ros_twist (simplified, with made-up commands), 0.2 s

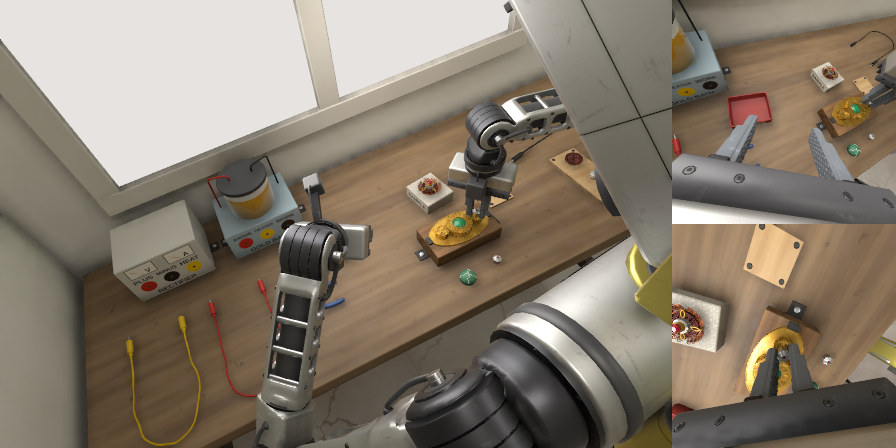R 395 -117 69, 0 0 -100, -85 -53 0, 15. L 425 152 173, 52 -46 -72, -66 -75 1, 66. Base. Camera 4 308 737, 61 -20 -77, -49 -86 -16

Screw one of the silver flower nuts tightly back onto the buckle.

right_twist: {linear: {x: 0.000, y: 0.000, z: 0.000}, angular: {x: 0.00, y: 0.00, z: -1.62}}
right_gripper: {position: 0.000}
left_twist: {linear: {x: 0.000, y: 0.000, z: 0.000}, angular: {x: 0.00, y: 0.00, z: 0.00}}
left_gripper: {position: 0.066}
cmd_vel: {linear: {x: 0.000, y: 0.000}, angular: {z: 0.00}}
